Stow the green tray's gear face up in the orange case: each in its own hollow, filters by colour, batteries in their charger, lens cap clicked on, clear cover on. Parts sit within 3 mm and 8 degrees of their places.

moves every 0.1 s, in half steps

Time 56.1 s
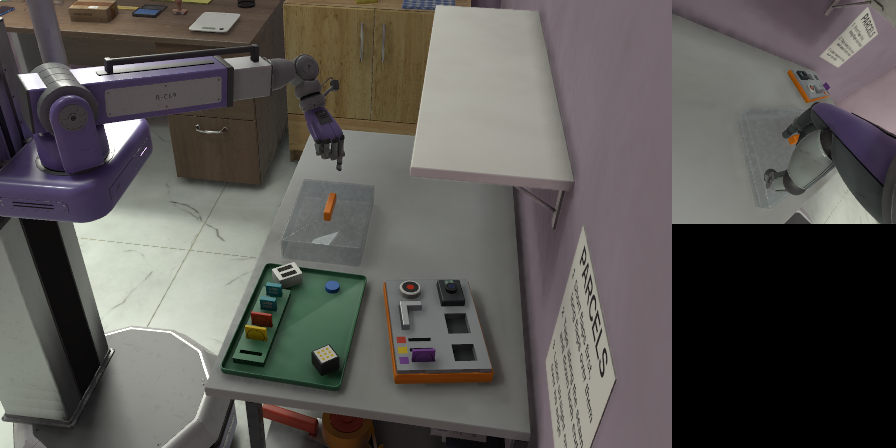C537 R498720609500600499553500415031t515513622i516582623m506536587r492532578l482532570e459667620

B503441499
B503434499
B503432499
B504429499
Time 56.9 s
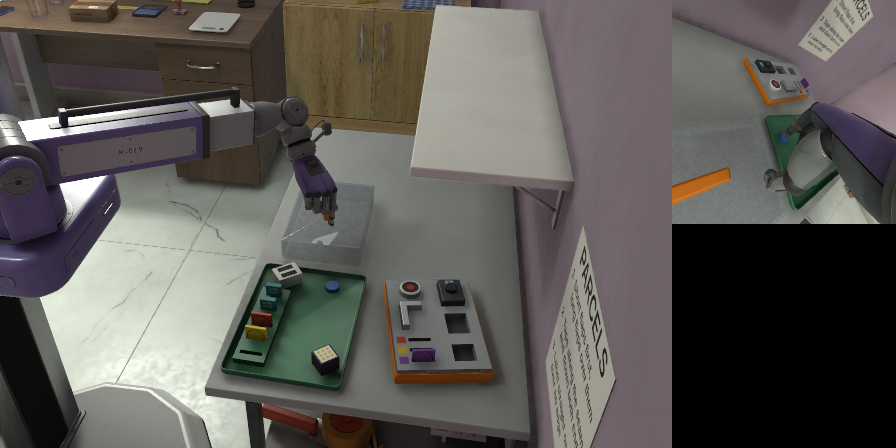C537 R492720551500600500552500415031t515513622i516582623m506536587r492532578l482532570e454667563

B504426499
B504428499
B504432499
B503435499
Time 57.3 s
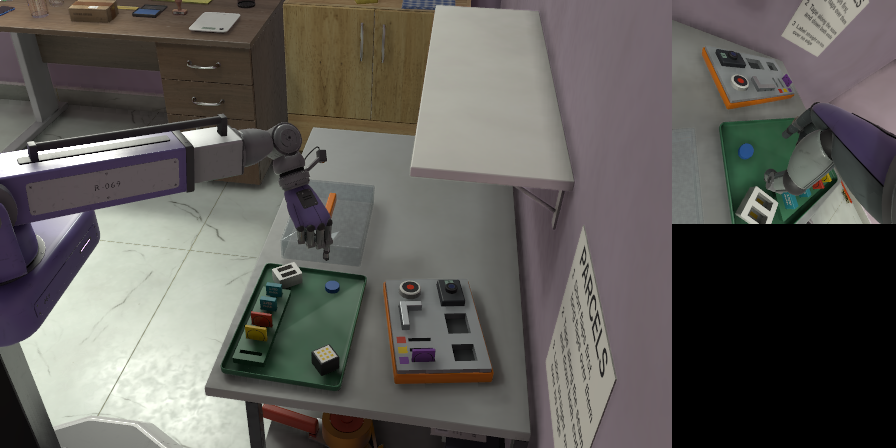C537 R490720522500600499552500415031t515513622i516582623m506536587r492532578l482532570e451667534

B503440499
B503446499
B503452500
B502459500
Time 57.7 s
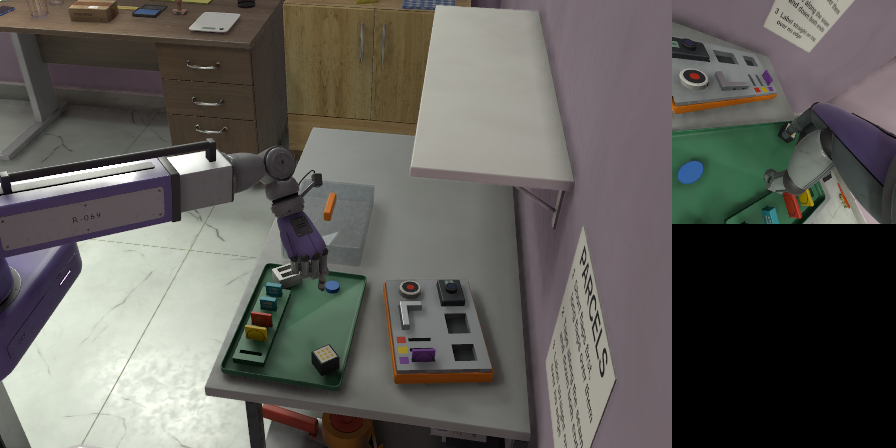C537 R488720502500600500552500415031t515513622i516582623m506536587r492532578l482532570e449667511

B501466499
B501473499
B501481500
R500500500 B501489500
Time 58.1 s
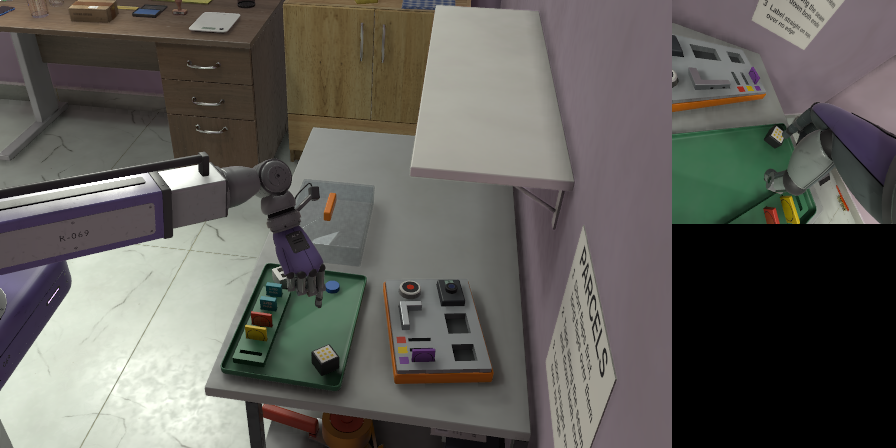C537 R486720489500600500552500415031t515513622i516582623m506536587r492532578l482532570e447667499

hold
hold
hold
hold
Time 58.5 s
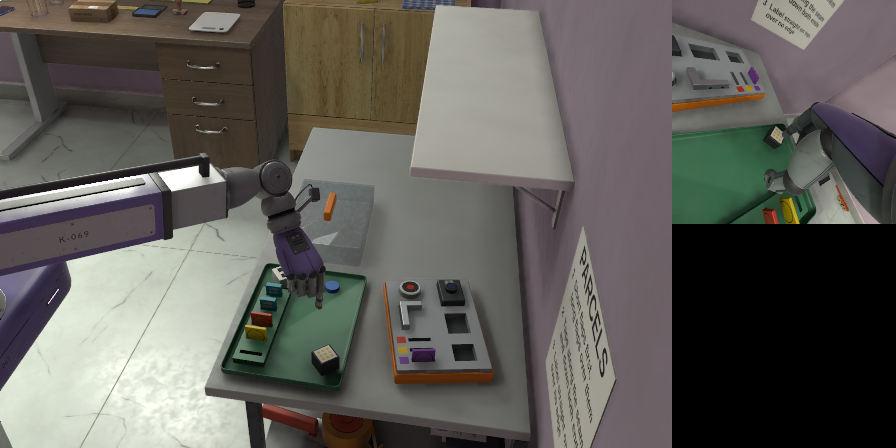C537 R486720489500600499552500415031t515513622i516582623m506536587r492532578l482532570e448667498

hold
R494490516t500498500i500502500
R486484537500502500500t500496500i500504500
R476496565500504500500
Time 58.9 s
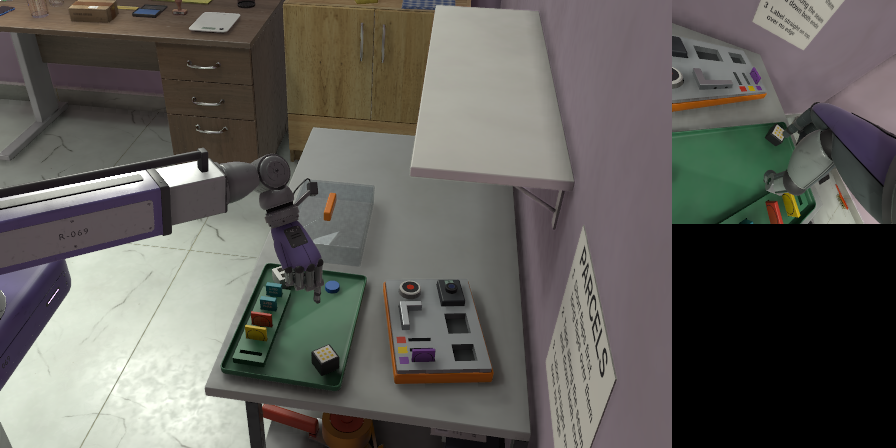C537 R485719494500600499551499414035t515511622i516585623m506536587r492532578l482532570e447666501

R472516585500506500500
R467532600502506499500
R465538605502506499500
R465540603503506501500
